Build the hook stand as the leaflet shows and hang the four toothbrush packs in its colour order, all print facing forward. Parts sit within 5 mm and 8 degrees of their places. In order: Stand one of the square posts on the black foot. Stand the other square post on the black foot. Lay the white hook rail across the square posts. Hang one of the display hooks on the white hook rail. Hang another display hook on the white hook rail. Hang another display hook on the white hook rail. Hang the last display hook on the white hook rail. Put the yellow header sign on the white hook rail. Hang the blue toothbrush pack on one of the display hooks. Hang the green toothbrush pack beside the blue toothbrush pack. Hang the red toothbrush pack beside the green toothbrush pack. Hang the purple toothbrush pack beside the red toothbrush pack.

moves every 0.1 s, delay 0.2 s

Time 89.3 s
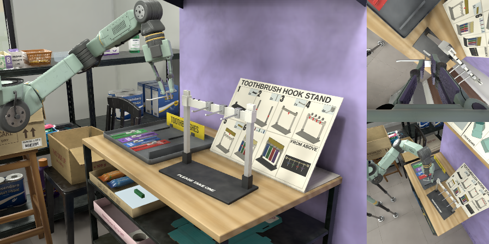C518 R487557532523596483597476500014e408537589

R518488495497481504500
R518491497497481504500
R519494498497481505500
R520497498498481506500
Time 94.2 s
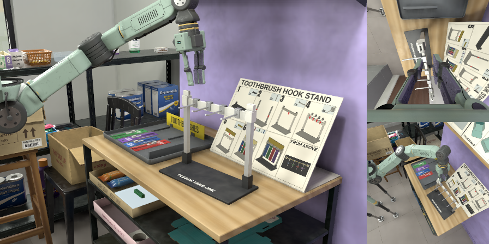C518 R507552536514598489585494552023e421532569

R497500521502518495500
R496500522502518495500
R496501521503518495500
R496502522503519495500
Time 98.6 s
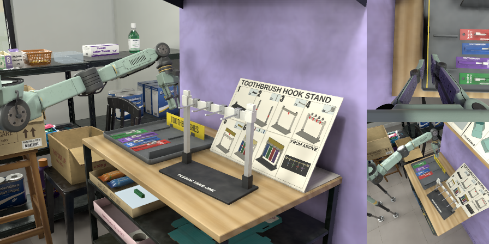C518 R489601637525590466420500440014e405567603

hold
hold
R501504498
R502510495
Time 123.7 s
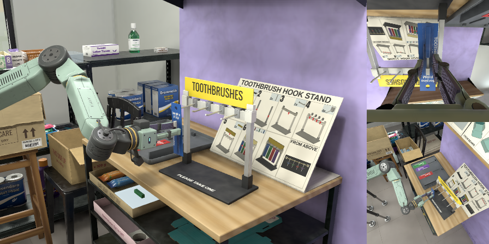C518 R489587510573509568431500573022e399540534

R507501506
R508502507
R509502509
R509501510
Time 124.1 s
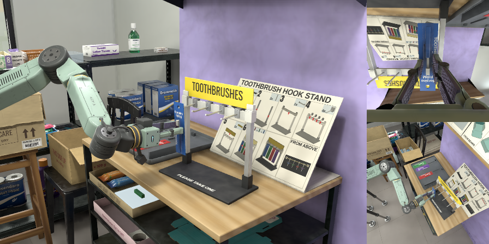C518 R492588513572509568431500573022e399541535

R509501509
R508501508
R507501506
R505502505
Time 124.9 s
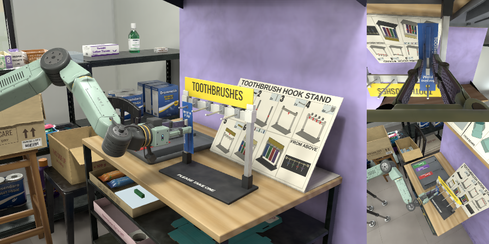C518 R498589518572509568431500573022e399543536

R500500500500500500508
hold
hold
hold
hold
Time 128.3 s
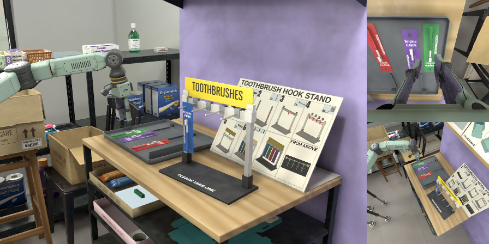C518 R438607614512599507441501581030e343560594

R500501500
hold
R500500500500500501500
hold
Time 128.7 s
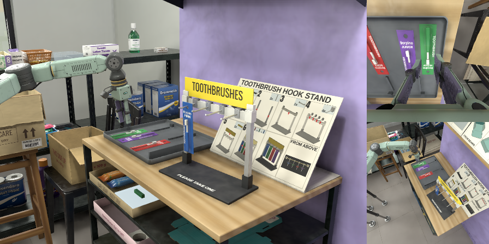C518 R437609615512599508441500581030e342561594

R501502500
R501508500
R502513501
R502517502
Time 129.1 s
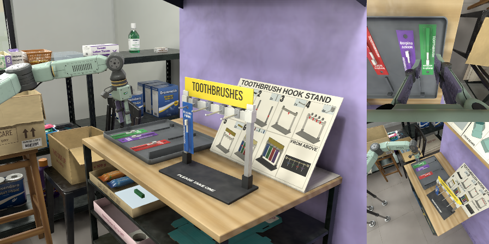C518 R438609615511599508441500581030e343561594

R502518501
R502517501
R502514501
R501511501
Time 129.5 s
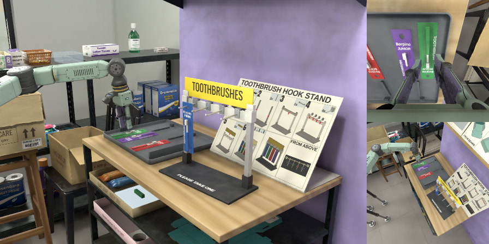C518 R438616615511599508441500581030e343565594

R500507501
R500504500
R501502500
hold
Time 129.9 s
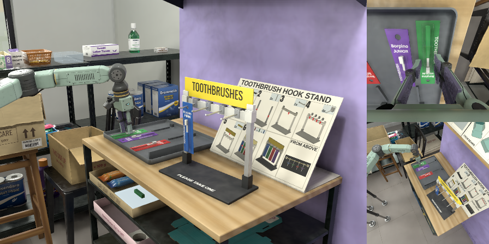C518 R439620616511599508441500581030e343566595

hold
hold
R499500500500500500490
hold
R500500500
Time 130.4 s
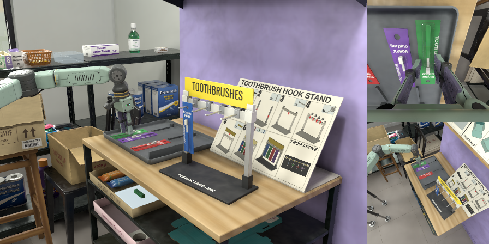C518 R439621616511599508441500581029e343566595

hold
hold
hold
R500491500
R501482498
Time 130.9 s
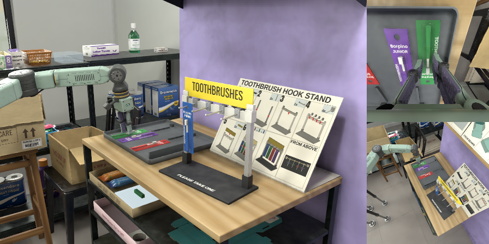C518 R439621616511599508441500581021e343566595

R504475490502499497500
R508474480505499494500
R513478467509499490500
R518482457511498487500
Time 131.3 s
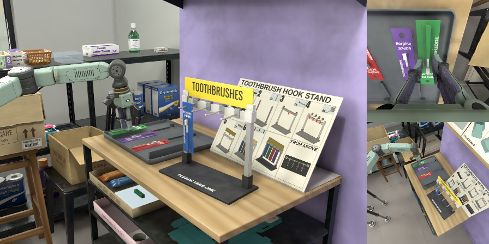C518 R440613613514599510440500580021e342562594

R520485450512498485500
R520486450512498485500
R519487450512499485500e505490496
R520488450512499485500e512491495
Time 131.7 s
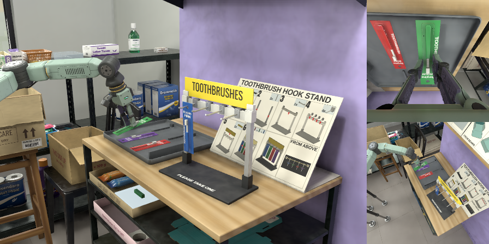C518 R447606595531591526438499578021e339556593

R520489452512498485500e520489492
R520488450512498484500e526487489
R519489451512498485500e532490487
R520489451512499485500e539492483
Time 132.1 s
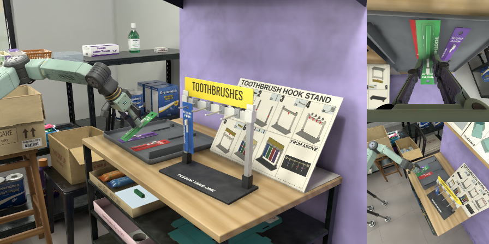C518 R455600574549576543436499576021e347551590

R520491452512499485500e543494479
R520491451512499485500e548495473
R520491450513498485500e551496468
R521492450513498485500e553500462
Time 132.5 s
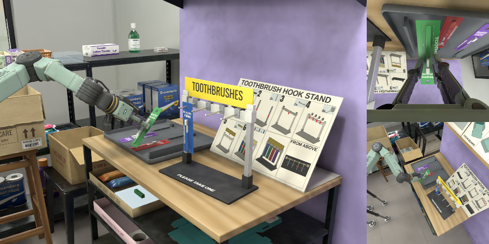C518 R463596553563554556434500575021e365548581

R522493450513499485500e552504458
R522493449513499485500e551506452
R522494450512499486500e547506447
R523495450512499487500e541499441
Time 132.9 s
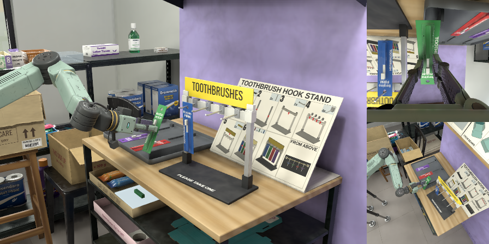C518 R471593534570531564432501574021e381548568

R525496450513499488500e537500436
R525496451513500488500e530499434
R526497451512500488500
R526497457511500490500e520511442
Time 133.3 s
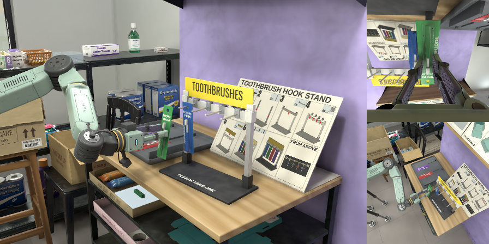C518 R482591510572502569431501572021e402549536

R525499474508500493500e511507458
R523498493505501496500e504502478
R521499509
R519499517
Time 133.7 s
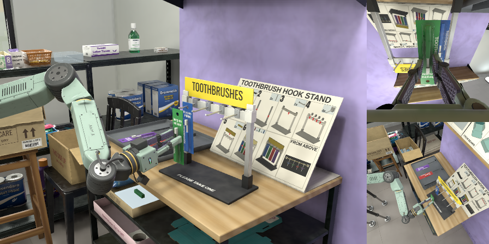C518 R491589495571483568431500572021e407552519

R512500514
hold
hold
hold
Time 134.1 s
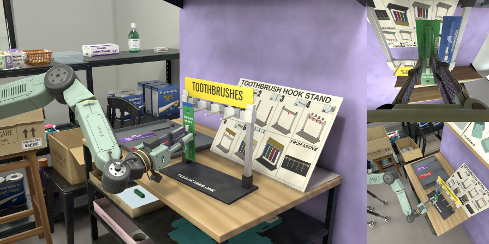C518 R499589500571481567431500573021e407553519

hold
hold
R500501501
hold
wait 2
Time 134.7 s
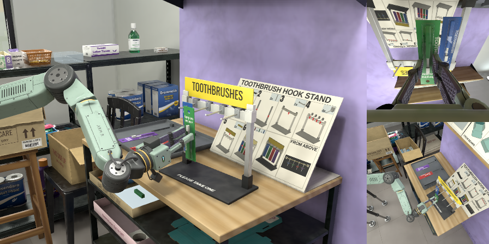C518 R499589500572481567431500573021e407553519

R501500501500499500500
R503500502
R504499504
R505500505499500500500
R506501506
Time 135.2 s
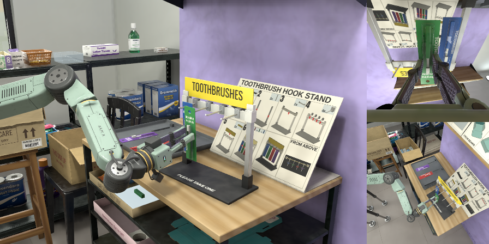C518 R500589501571481568431500572021e408553519

R508502507
R509502509
R510501510
R509500509
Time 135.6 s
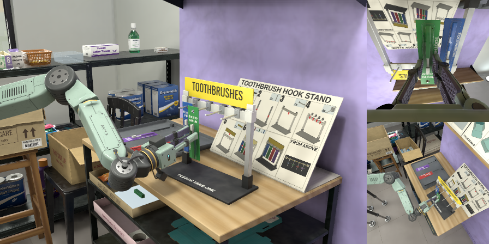C518 R503590504571482568431500572021e408554520

R508500508
R507501506
R506502505
R503502502
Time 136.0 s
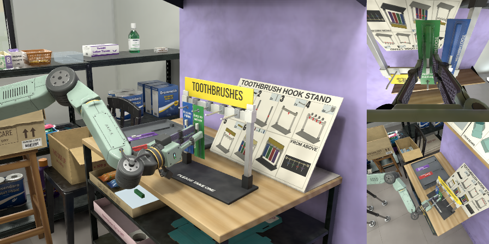C518 R506590507571482568431500572021e408555521

hold
hold
hold
hold
hold
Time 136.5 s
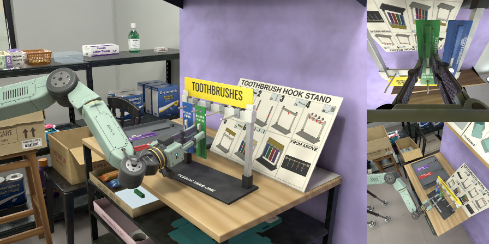C518 R507590508571482568431500572021e408556521

hold
hold
R500499500500500500508
hold
R500500500
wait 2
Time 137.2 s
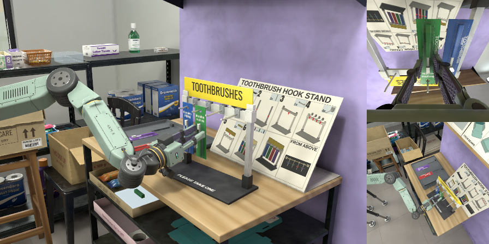C518 R507590508571482568431500572030e408556521

hold
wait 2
R494501494
R487503488
R481505482500500501500
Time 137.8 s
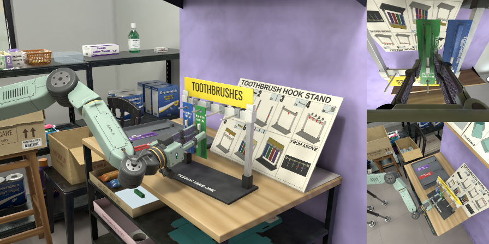C518 R507590508571482568431500572030e408556521

R479505483499500502500
R479505494496500504500
R480504508493500508500
R482503520491500511500
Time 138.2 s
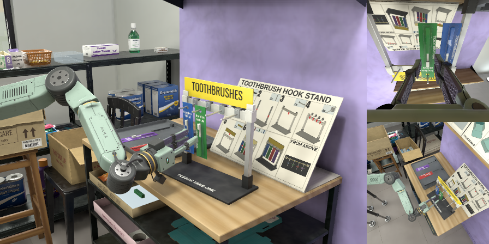C518 R499592501572484568431500573030e407553521

R483502527489501513500
R484503531488501515500e479479541
R484503532488501515500e477483542
R484503531488500515500e476493546
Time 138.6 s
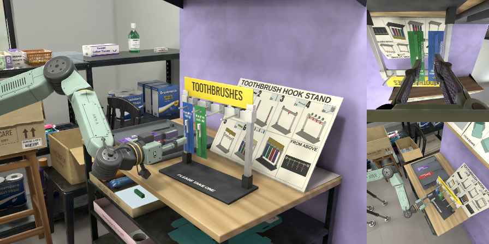C518 R491594510574506567433498574030e401544535

R484504531488500515500e476506550
R485504532488501515500e475511549
R486504533488501514500e474513545
R487503533488501514500e474515540
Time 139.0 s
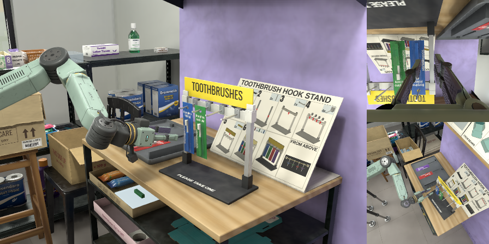C518 R485595521571530564434496575030e393543550

R487504533488500514500e474511534
R487505533488500514500
R487505533488501514500
R487506535488501514500
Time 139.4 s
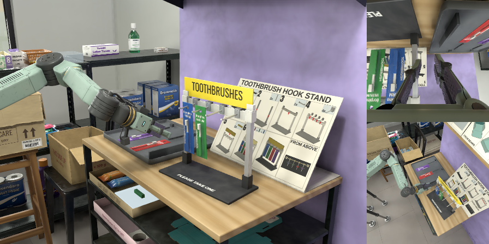C518 R479597537561557555436496576030e380549570

R488506534488501514500
R488506533488500514500
R487506534487500514500
R487506534487501514500
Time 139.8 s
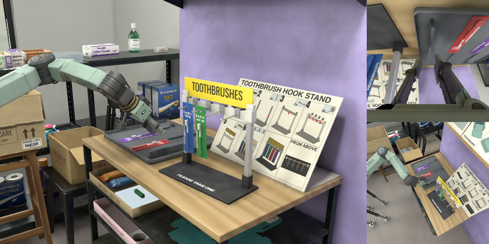C518 R474599549550575544438496578030e372550577

R487506535487501514500e491513510
R487507534488501514500e496514507
R487508534488501514500
R488508534488501514500
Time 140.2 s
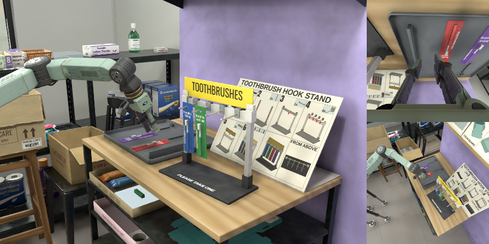C518 R468602565531592526439498579030e366555583

R489508530489501512500e504504499
R493512520493501508500e503503499
R497514509497500504500
R499510501
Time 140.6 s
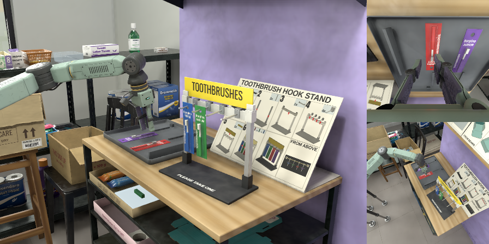C518 R464605577514598511441500581030e367558583

hold
hold
hold
R500505501
